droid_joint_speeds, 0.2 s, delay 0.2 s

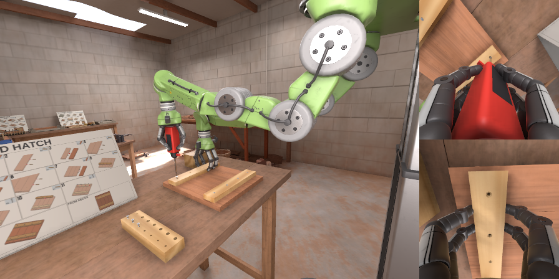R joints -26 41 25 30 141 118 -13, 607 61 34, -1 1 -100, -100 2 1, 43, tips 19 -29 145, 18 30 146, -18 30 146, -18 -29 146. L joints 6 26 67 20 121 150 -20, 610 244 178, -1 -5 -100, 69 73 -4, 17, tips 22 16 144, 18 -18 145, -18 -16 145, -18 18 145. Torso joints 686. Base. Camera -10 708 364, 65 -73 -21, -75 -66 -6

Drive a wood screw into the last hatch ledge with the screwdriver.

[0.00, 0.00, 0.00, 0.00, 0.00, 0.00, 0.00, 0.77, 0.000, 0.000, 0.000, 0.000, 0.000, 0.000, 0.000, 0.000, 0.000, 0.000, 0.000, 0.000, 0.00, 0.01, -0.02, 0.01, 0.01, -0.01, 0.01, 0.98, 0.000, 0.000, 0.000, 0.000, 0.000, 0.000, 0.000, 0.000, 0.000, 0.000, 0.000, 0.000, 0.000, 0.000, 0.000, 0.00]
